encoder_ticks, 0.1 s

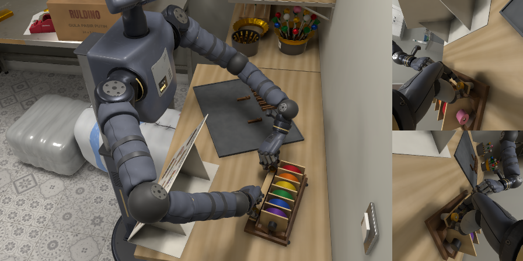R joints 79 54 -120 99 130 -21 -111, 479 -178 74, 42 13 -90, -30 95 0, 11, tips 14 27 124, 16 62 125, 7 43 71, -10 40 63, -21 39 56. L joints 43 25 -59 80 89 -68 -107, 502 22 74, 32 -30 -90, 68 73 0, 9, tips 15 -30 124, 15 -64 125, 6 -45 63, -10 -43 56, -22 -42 51. Torso joints 844. Base. Camera 569 -931 1170, -25 67 -69, 95 31 -4
2947,2658,687,3173,3527,1807,782,11,14,27,124,16,62,125,7,43,71,-10,40,63,-21,39,56,2539,2335,1378,2958,3056,1273,832,9,15,-30,124,15,-64,125,6,-45,63,-10,-43,56,-22,-42,51,844,0,0,2048

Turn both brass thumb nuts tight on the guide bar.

3093,2592,455,3250,3529,2064,989,0,18,47,118,19,44,119,7,43,69,-10,40,61,-20,40,54,2538,2336,1378,2959,3056,1273,830,0,17,-52,116,19,-44,118,6,-45,63,-11,-44,55,-21,-41,51,844,0,0,2048
